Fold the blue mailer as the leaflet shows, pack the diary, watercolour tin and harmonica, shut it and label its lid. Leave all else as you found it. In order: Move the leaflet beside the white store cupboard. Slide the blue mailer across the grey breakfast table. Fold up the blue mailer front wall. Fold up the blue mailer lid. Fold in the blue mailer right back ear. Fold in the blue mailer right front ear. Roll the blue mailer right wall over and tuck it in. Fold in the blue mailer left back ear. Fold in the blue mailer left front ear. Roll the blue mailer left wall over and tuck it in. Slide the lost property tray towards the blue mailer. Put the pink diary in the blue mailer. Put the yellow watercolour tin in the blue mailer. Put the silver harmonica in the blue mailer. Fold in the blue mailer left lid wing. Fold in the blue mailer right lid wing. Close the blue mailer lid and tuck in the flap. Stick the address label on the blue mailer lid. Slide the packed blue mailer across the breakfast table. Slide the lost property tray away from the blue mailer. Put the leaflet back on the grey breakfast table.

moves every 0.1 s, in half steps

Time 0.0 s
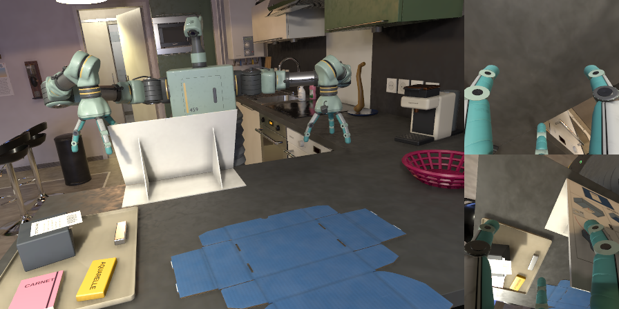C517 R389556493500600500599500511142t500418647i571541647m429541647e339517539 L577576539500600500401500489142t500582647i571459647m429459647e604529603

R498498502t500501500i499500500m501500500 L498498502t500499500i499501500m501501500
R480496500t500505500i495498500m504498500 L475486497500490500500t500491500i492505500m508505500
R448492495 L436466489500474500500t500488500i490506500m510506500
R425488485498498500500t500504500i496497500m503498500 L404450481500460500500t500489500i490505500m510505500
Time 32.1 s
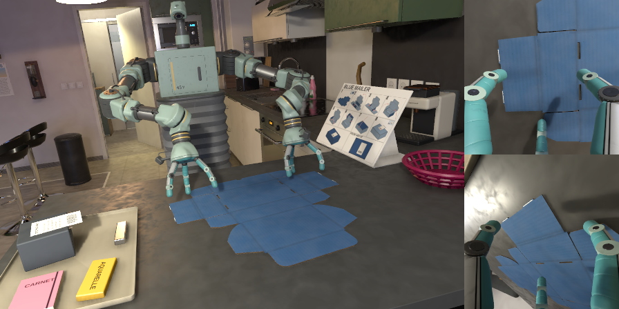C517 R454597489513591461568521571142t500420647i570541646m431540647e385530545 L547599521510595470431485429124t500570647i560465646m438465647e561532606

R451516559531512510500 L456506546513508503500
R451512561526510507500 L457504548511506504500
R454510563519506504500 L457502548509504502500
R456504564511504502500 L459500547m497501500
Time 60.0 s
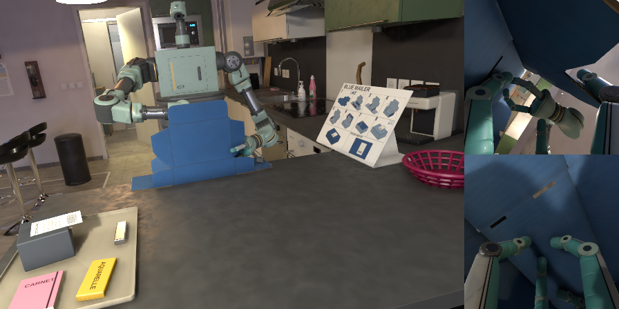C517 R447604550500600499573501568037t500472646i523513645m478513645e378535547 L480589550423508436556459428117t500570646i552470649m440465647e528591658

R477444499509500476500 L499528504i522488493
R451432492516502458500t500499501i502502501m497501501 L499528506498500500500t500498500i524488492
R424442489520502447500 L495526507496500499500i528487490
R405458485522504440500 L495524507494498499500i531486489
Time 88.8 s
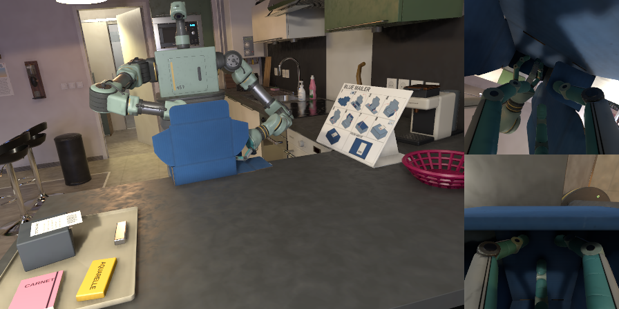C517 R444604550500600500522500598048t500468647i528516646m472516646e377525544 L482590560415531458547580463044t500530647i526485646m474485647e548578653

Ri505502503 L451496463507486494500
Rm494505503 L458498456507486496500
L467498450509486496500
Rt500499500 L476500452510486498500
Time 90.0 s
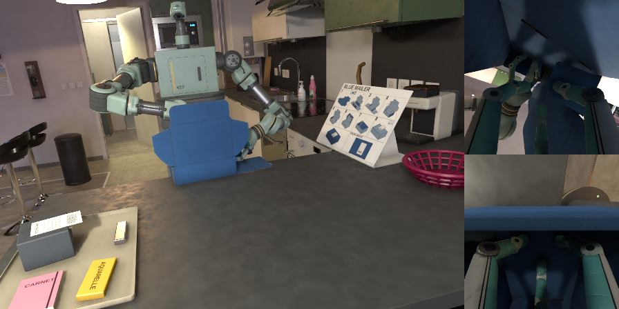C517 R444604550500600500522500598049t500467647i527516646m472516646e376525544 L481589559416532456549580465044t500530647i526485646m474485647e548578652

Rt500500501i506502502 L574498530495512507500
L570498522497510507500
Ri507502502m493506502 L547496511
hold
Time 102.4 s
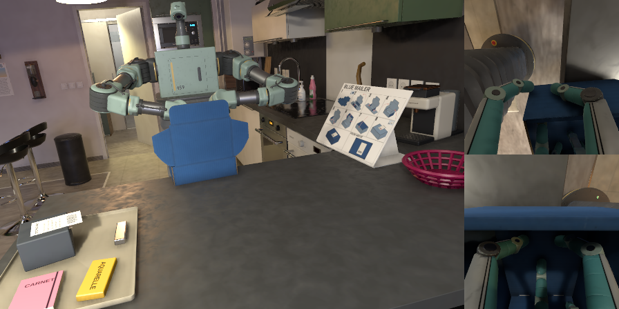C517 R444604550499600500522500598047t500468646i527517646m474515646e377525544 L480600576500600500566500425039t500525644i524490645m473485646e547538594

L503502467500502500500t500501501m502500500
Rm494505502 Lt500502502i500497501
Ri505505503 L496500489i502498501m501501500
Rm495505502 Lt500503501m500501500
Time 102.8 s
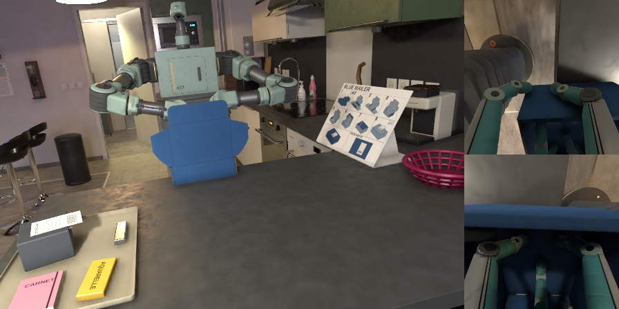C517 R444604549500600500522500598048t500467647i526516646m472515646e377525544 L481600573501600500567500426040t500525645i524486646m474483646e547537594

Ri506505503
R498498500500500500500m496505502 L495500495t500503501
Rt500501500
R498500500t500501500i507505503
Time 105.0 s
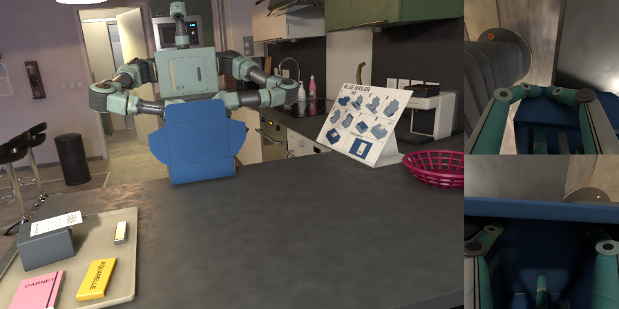C517 R444603549500600500522500598135t500424647i565538647m435538647e377524544 L481601571499600499574500432021t500516643i513498641m480484644e548539595

L507506503t500485492i480502490m527524482
Lt500485491i480502489m528525480
Lt500485491i480501489m529525479
Rt500501500 L504504501t500485492i480501489
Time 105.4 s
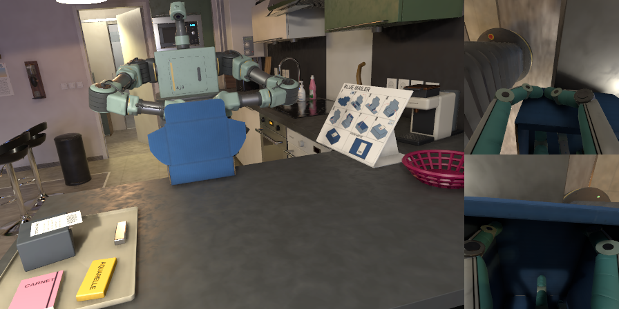C517 R444603549500600500522500598136t500423646i565538647m435538647e377524544 L482602572499600500574500432011t500512641i509500639m484490642e548539595

Lt500485492i479501488m527520481
Lt500487494i481502490m524515484
Lt500486492i479503488m526516481
L501500504t500484491i477505486m528518479
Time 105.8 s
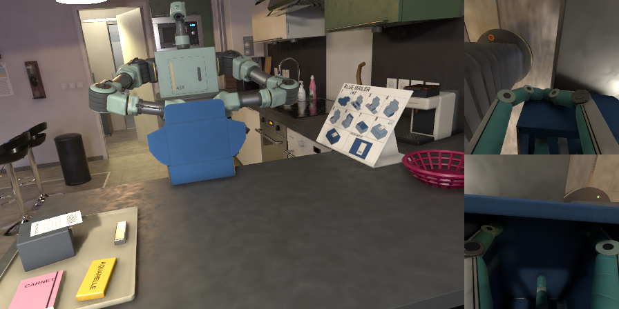C517 R444603549500600500522500598135t500424646i565538647m435538647e377524544 L482602572500600500574500432004t500509641i507500639m487493642e548539595

Lt500482489i475505483m529518476
Li476510482m530518476
Rt500500501 Lt500482488
hold
hold
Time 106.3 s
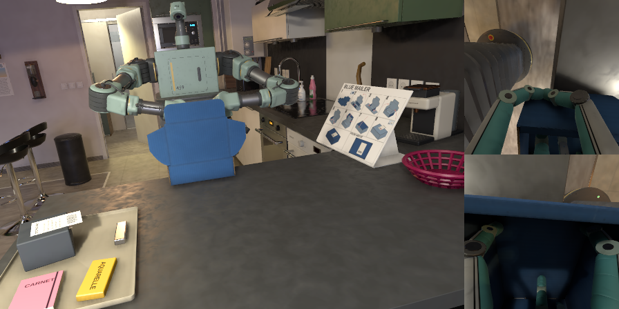C517 R444603549500600500522500598135t500424647i565538647m435538647e377524544 L482602572500600500574500432003t500508642i506500640m487493643e548539595

R498498502t500501500
R496498503
hold
hold
hold
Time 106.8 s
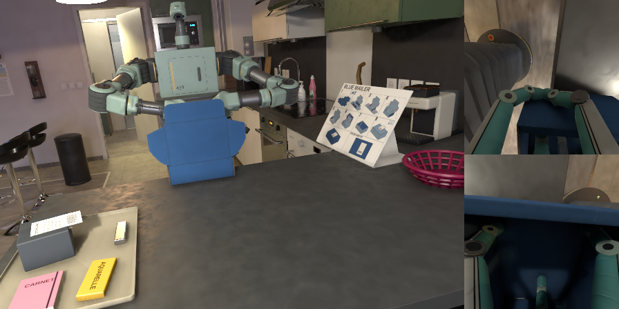C517 R443603549500600500522501598135t500425647i565538647m435538647e376524544 L482602572500600500574500432003t500508642i506500640m487493643e548539595

R499508504 L498498502
R499516506500498500500 L498496500i476510481m531517475
R500516508
R497512505 L496498499
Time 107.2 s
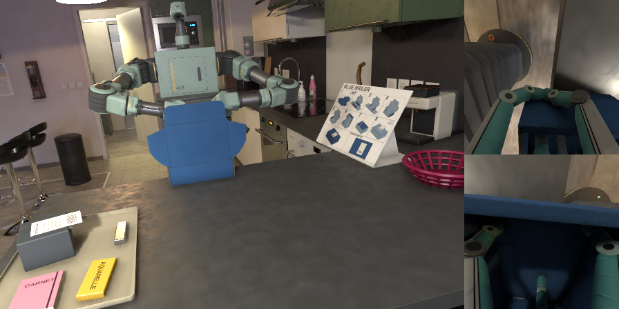C517 R443604549500600500521500598135t500425647i566538647m435537647e376525544 L482602571500600500574500433003t500508642i506500640m488493643e548539595

R488512492500500500500i499500500 L489498486
R479512476500502500500i499500500 L479498470500502500500
R464512456500504500500i499499500 L467498448498504500500
R455512442500504500500t500499500 L457498431498506500500
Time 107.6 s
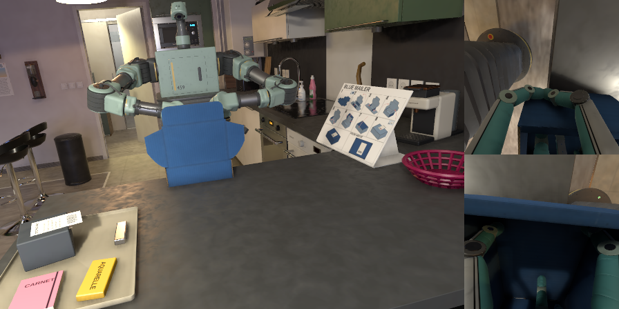C517 R441604546500600500522500597135t500426647i566539646m435538647e373525544 L480602568500600500574500432003t500509642i507501640m488493643e545539592

R447512431500504500500 L451498420498506500500
R446512429500504500500i498498501 L448498417500508500500
R447512431500506500500 L448498419
R450512435i498497501 L451498422498506500500
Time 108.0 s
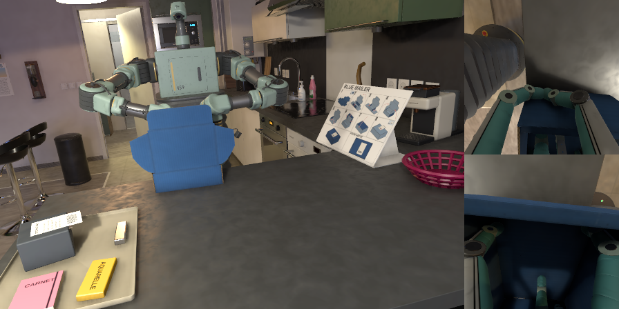C517 R432604534500600500526500597135t500425647i566539646m435538647e366523545 L472602554500600501571500430003t500508642i507501640m488493643e534537585

R456512444500504500500t500498500 L457498433498506500500
R464512454i498496502 L464498446
R478512472 L477498466498504500500
R489512486500500500500
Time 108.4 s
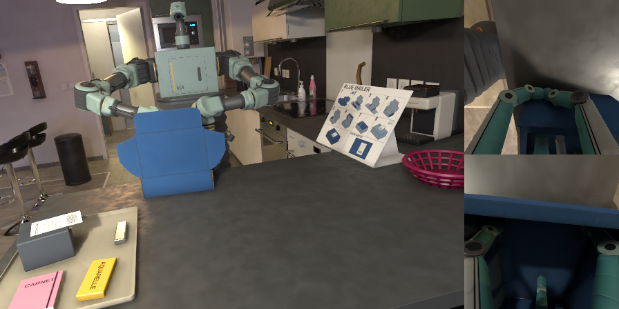C517 R426604525500600500528500596136t500424647i566539646m435538647e363522546 L466602544500600500570500428003t500509642i507501640m488493643e526536580

R495512497i497496502
Ri497495502
Ri496495502
Lt499481488m531516475 B501499501
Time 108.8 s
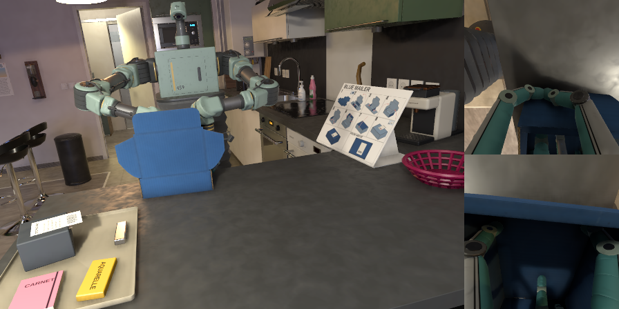C517 R426604525500600500528500596136t500424647i567539647m435538647e363522546 L466602544500600500569500428003t500508642i507501640m488493643e526536580

Rt500500499m500499500 B506495509
B517488523
Ri495495502 B529479540
B538473553
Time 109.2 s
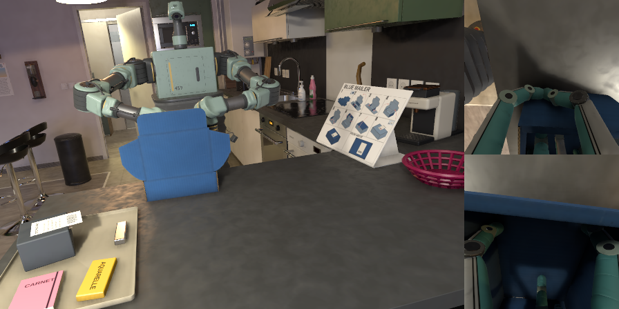C517 R432604516500600500521500598135t500425646i567539646m436538647e366523535 L471602538500600499575500433003t500508642i506500640m488492643e527537578

Rt500499500i494494501m499500500 B543469559
B543469559
Ri493494502 B539472553
Rt500499501i493495502m498499500 B530479543
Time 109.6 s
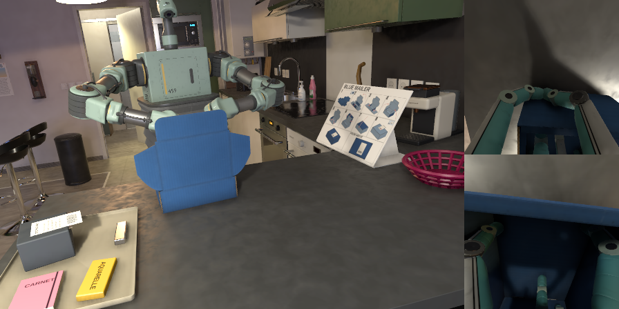C517 R447604495501600500505500600135t500425646i567538646m436538647e379522505 L481602523500600500584500446003t500508642i506500640m488492643e531536574

B519487527
Ri492495503m497499500 B508495511
hold
Ri492496503 Lt500481486i476510480m531517474
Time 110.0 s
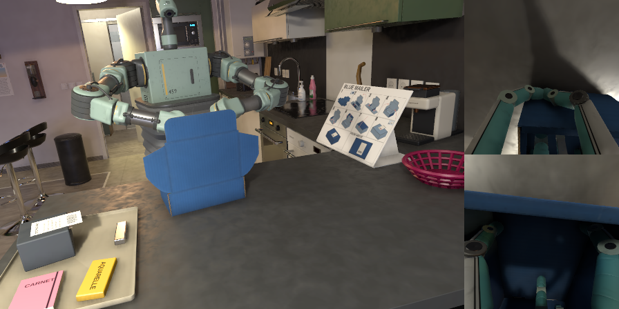C517 R452604493500600500501500600136t500424647i566535646m433537646e385522497 L485602522500600499586500449003t500508642i506500640m488492643e534536573

Ri492497503
Ri492498502m501500500
Rt500501500i492499502
Ri492500502
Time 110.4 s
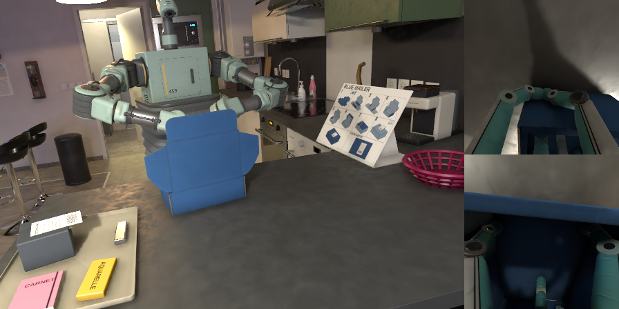C517 R452604493499600500501500600136t500424647i565536647m433538646e386522497 L485602522500600500586500449003t500508642i506500640m488492643e533536573

Rm502500501
hold
Ri492500502m503499501
Rm504499501
hold
R500484500500500500500t500498499i494501502m502500501 L500498500500500500500t500487491i483507488m522512485
R500444500i495502502 Lt500497498i496502497m506503497
R498402500t500498500i498502502m501501501 L500496502t500501500i501500500m499500500
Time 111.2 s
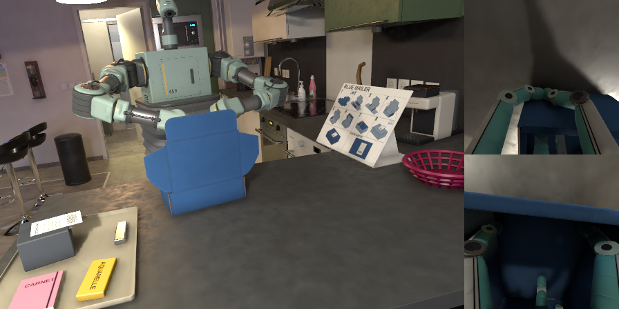C517 R451602493499600500500500600133t500424646i561538648m434538647e385520497 L485602522500600500586500449004t500509642i507500640m488492643e533536573

R488380500i505501499m499501500 L499494504t500502500i502499500m499499500
R467390497500502500500i506500498 Lt500503500i502498500m498499500
R432420486500510500500 L499492504t500506500i506496501m496498500
R399450476502518502500 L500486500500502500500t500518502i516488504m486493501
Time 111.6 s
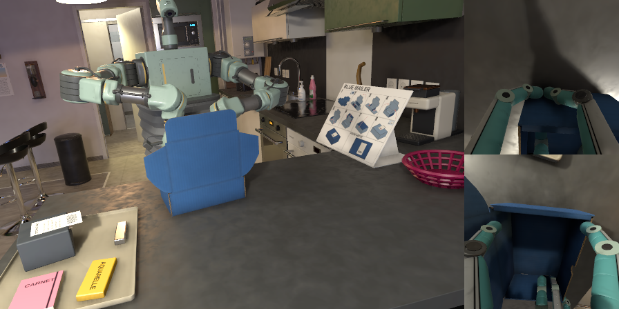C517 R446583491500600500502500600138t500422647i566538647m434539647e378508496 L485601522500600500586500449012t500513642i510498641m484490644e533536573

R379468470504528501500 L502468491500504500500t500518503i517487505m486492502
R375474467504534501500 L505448483500508500500t500513503i513490504m491495502
R373480467504538501500 L507430476500510500500m497499501
R373486471503538504500 L508424470500512500500t500502501i503497501
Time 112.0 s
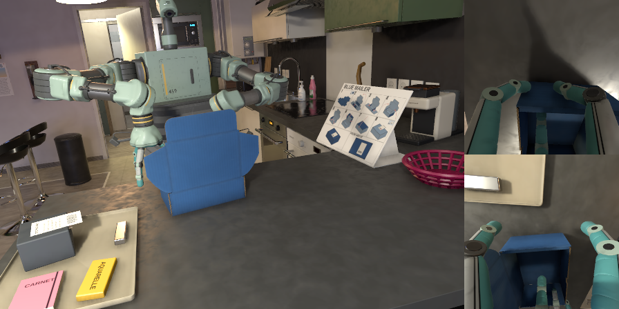C517 R424578485499600502522498598139t500422647i567539647m434539647e357506500 L485593519500600500584500446046t500531646i526486646m472483646e533530571

R376492473503538504500 L504430460500510500500
R376496473503538505500 L497448456502508500500t500501501i501499501
R373498471505540505500 L491478459
R373498471505538503500 L491502467500502500500t500501500
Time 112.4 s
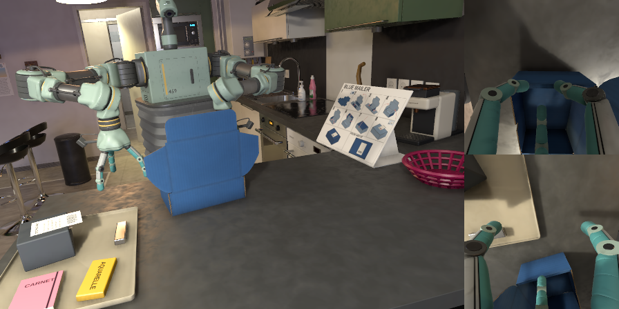C517 R401578480498600505544496590139t500422647i567539647m434539647e340506507 L485584511500600501581501441048t500532647i528484647m472484646e529522566

R373498471503538504500 L496516482
R376500473503536504500 L499516496
R382506474503534504500 L503514504
R395526477503530504500e465508526 L503518504
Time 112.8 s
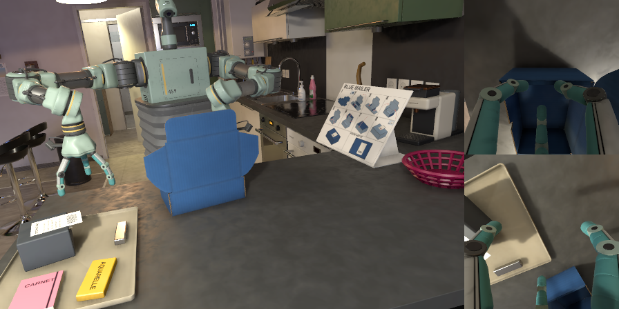C517 R379578474498600508564495577139t500422647i567539647m434539647e327507516 L484585509500600500581500441049t500532646i528484646m472484646e527523565

R423564481e484514512
R452586487 L503518504i500500501
R478568494 Lt500497499i496502499m504502499
Lt500494499i492505498m509505498
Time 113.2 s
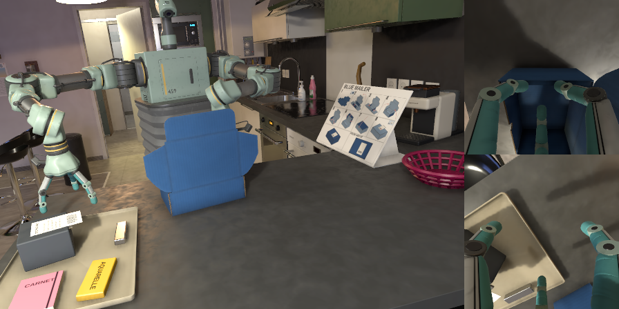C517 R367591472498600509570495572139t500422647i567539647m434539647e325510517 L484586509500600500581500441048t500532646i528483646m472484646e527523565

R502502502 Lt500490497i487508496m513507495
Li488508497
Lt500495499i495504499m504502499
Lt500507503i510494504m489494504
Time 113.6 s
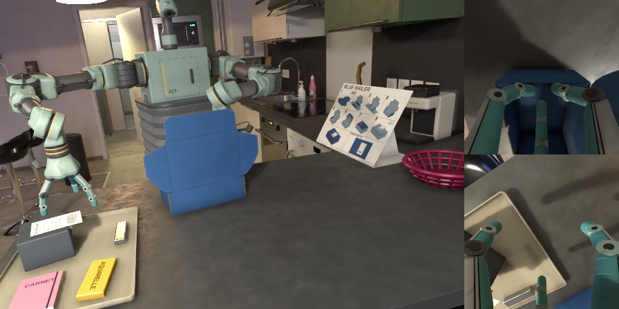C517 R368591471498600509570495572139t500422647i567539647m434539647e325510518 L485586508501600499581499441026t500526644i517490642m484491642e527523565

Lt500508504
R501496504 Lt500509504i511494503
Li510494503
R502496502 Lt500507503i509494503
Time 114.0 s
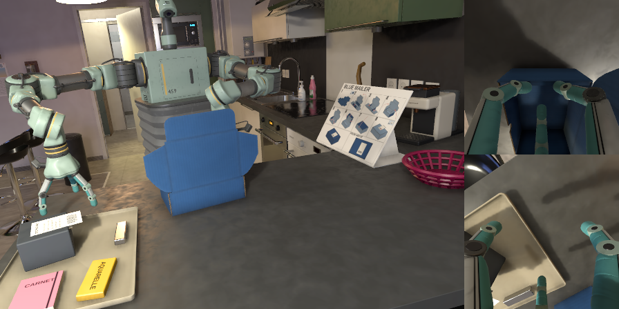C517 R367591472498600508570495572139t500422647i567539647m434539647e325510518 L484586509501600499581498441044t500531646i525487645m473484646e527523565

R502496502 Lt500507503i508494503
R502496502 Li508494503
Lt500508503i508494503
Li508494503
R502514502 Lt500509502i508494503
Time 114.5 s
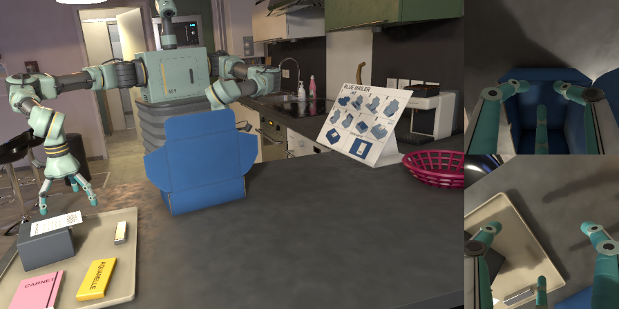C517 R367591472498600508570495572139t500422647i567539647m434539647e325510518 L484586509501600499581499441046t500531647i527485646m473484646e527523565

R502536500 Li508494503
R502550502 Lt500509502
R500550502
R501540504 Lt500509502i508493503
